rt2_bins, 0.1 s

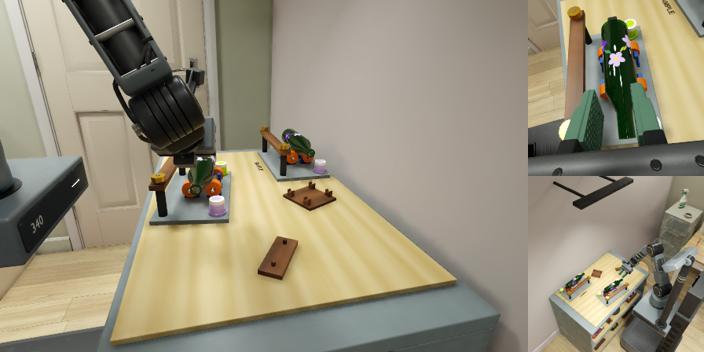R 435 17 160, 13 85 -50, 99 -15 0, 31. Base. Camera 444 -528 317, 21 90 -37, 97 -22 1

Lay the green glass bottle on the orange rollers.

0 128 128 142 128 128 128 172 128 128 128
